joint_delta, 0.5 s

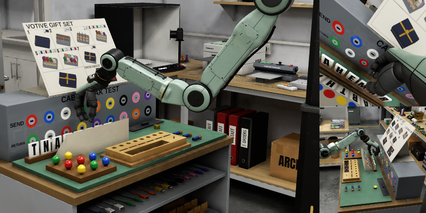R joints -11 29 85 -13 -79 20, 749 109 128, 0 0 -100, 99 -17 0, 20, tips 19 37 149, 30 75 150, 8 76 150, -13 48 79. Torso joints 727. Base. Camera -462 1568 627, 51 -83 -24, -85 -52 1

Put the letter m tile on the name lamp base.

R503495484500523503501t500500500i500500501m500500500r500500500 B500500500
